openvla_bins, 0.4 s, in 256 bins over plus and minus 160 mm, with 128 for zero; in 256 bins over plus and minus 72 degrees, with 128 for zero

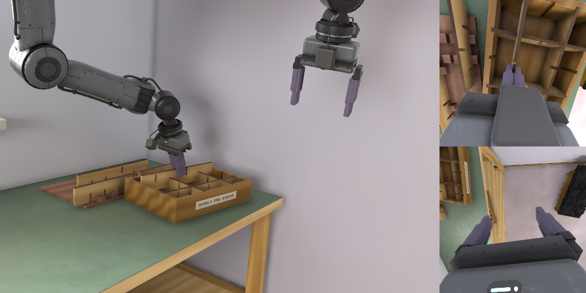R 198 -84 831, -7 90 43, 89 25 -37, 94. L -118 72 1256, 14 89 44, 73 21 -65, 5. Base. Camera 420, 8 -97 -22

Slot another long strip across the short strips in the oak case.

128 128 128 128 128 128 255 126 141 131 128 128 128 0 128 128 128
